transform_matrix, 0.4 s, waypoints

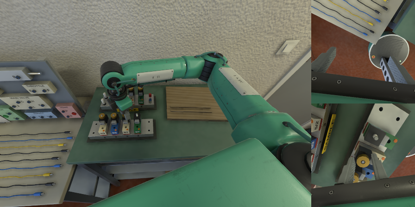R 474 -6 116, -1 0 -100, -95 -33 1, 34. L 382 449 289, 0 0 -100, 0 -100 0, 110. Base. Head -20 49. Camera 128 -25 554, 62 -23 -75, -34 -94 0
right matrix: 0.325 -0.946 -0.006 0.474 -0.946 -0.325 -0.001 -0.006 -0.001 0.006 -1.000 0.116; gripper: 0.034
left matrix: 1.000 0.001 -0.002 0.382 0.001 -1.000 -0.002 0.449 -0.002 0.002 -1.000 0.289; gripper: 0.110
base: 0.000 0.000 0.000
head: -0.350 0.849

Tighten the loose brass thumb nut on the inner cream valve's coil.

right matrix: 0.963 -0.268 -0.004 0.474 -0.268 -0.963 0.000 -0.006 -0.004 0.001 -1.000 0.115
left matrix: 1.000 0.001 -0.002 0.382 0.001 -1.000 -0.001 0.448 -0.002 0.001 -1.000 0.290
head: -0.344 0.848
